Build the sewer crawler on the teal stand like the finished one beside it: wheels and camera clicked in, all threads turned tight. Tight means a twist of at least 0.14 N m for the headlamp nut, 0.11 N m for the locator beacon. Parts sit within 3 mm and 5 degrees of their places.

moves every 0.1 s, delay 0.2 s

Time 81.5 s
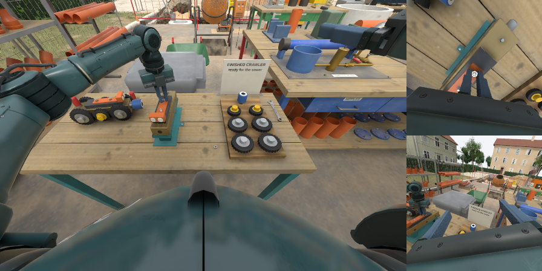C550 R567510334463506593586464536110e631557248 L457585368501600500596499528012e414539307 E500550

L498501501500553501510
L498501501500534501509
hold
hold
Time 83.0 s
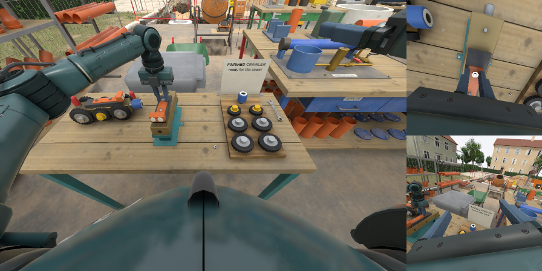C550 R567509334463506593586464536110e631556248 L456584368500600500595500533021e414538307 E500550

L500500500501442500500
L500500500500442500500e500501499
L500500500500442500500
L501501500500442500500
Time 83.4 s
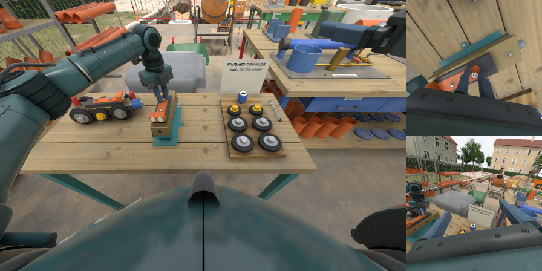C550 R567510334463506593586464536110e631556248 L456584368500600500546500589021e414540307 E500550

L501501500500442500500e500500500
L500500500501442500500
L499499500501442500500
L500499500500442500500
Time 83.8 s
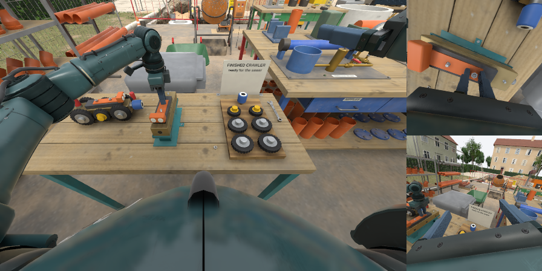C550 R567509334463506593586464536110e631556248 L457584368500600500461500592021e415540307 E500550

L500501500500442500500
L501500500500442500500e501500500
L500500500500442500500
L500500500501442500500
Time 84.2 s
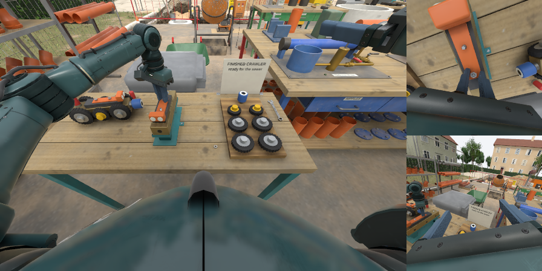C550 R567509334463506593586464536110e631556248 L457584368500600500402500519021e415541307 E500550

L500501500501442500500
L500500500501442500500e500501500
L500500500500442500500
L500499500500442499500
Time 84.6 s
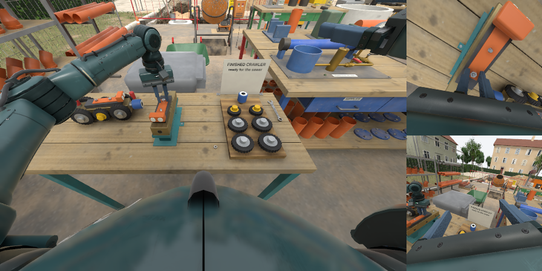C550 R567510334463506593586464536110e631557248 L456585368500600500416500446021e415542307 E500550

L500500500501442499500
L500500500501446500479e500503500
L500500500500466500500
hold
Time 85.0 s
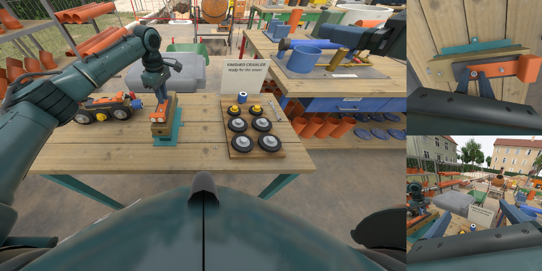C550 R567510334463506593586464536110e631557248 L456585368500600500496500400017e415544307 E500550

hold
L500500500500504500500
L500500500500524500500
L500500500500546500500
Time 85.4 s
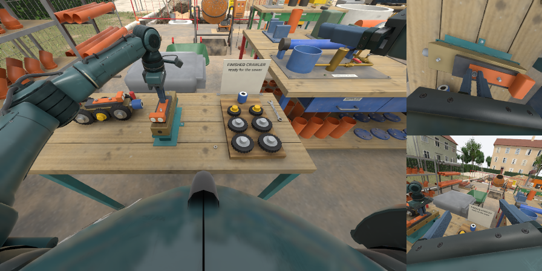C550 R567510334463506593586464536110e631557248 L456585368500600500505500400012e416544307 E500550

L500500499500556500500e498496500
L500500499499558501500
L500500499499558501500
L500500499499558500500e499495500
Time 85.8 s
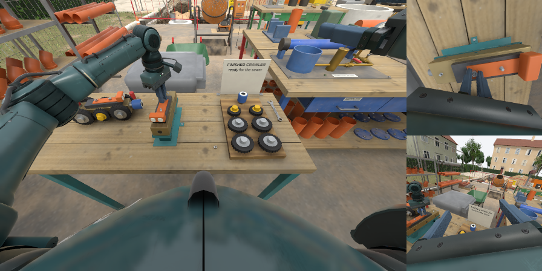C550 R567510334463506593586464536110e631557248 L457585369500600500434500425012e415543307 E500550

L499500498499558500500
L499500498499558500500
L499500498499558501500
L499500498499559501500
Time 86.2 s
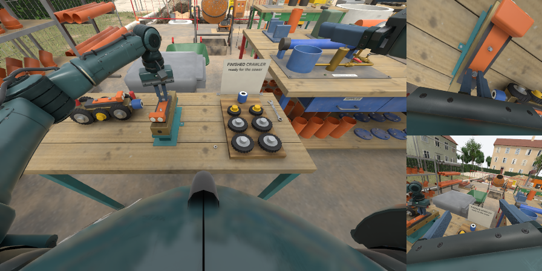C550 R567510334463506593586464536110e631556248 L457584369501600500400501502012e415541307 E500550

L498500498499558501500e499495500
L498500498499558501500
L497500498499558501500
L497500498499558501500
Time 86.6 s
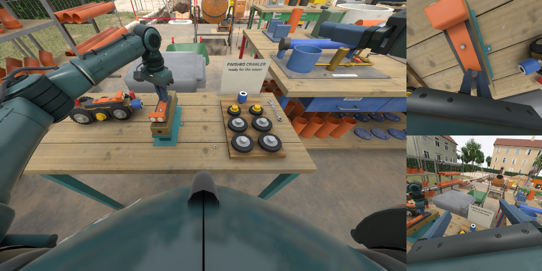C550 R567510334463506593586464536110e631556248 L457585369501600501429500571012e415540307 E500550

L497500499500558501500
L497500499500558501500e499496500
L497500499500557501500
L497500500500557501500
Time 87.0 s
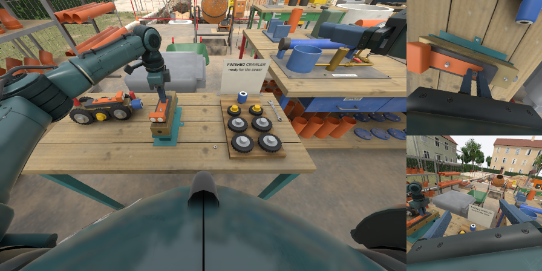C550 R567510334463506593586464536110e631557248 L457585368501600500510500600012e414540307 E500550

L497500500500558501500
L497500500500558501500e499497500
L497500501500558501500
L497501501500558501500
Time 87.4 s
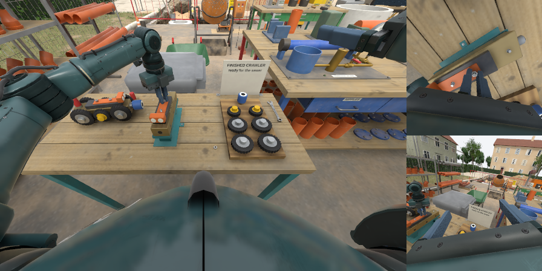C550 R567510334463506593586464536110e631557248 L457585368501600500588500548012e414540307 E500550

L498501501500558501500
L498501501500553500510e499497500
L498500501500533500509
L499500501500512501500
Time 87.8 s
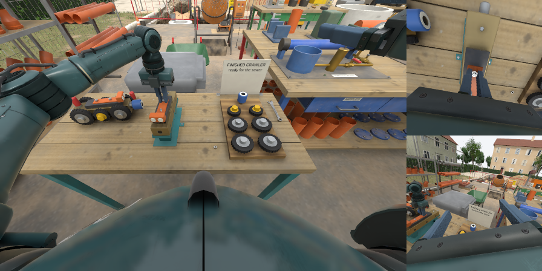C550 R567510334463506593586464536110e631557248 L457585368501600500594499466015e414539307 E500550

hold
hold
hold
L500500500501476500500
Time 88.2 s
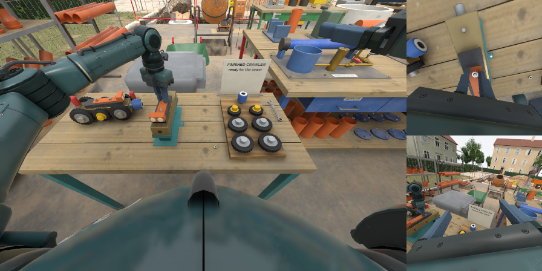C550 R567510334463506593586464536110e631556248 L456585368500600500590500456021e415538307 E500550

L500500500501451500500
L500500500500442499500e499499500
L500500500500442499500
L500500500500442500500
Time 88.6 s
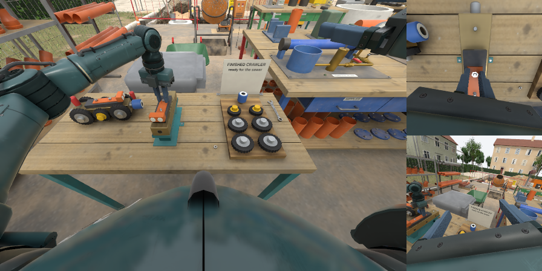C550 R567509334463506593586464536110e631556248 L457585368500600500599500511021e414538307 E500550

L500500500500442500500
L500500500500442500500
L500500500501442501500
L500500500500442501500e500498499
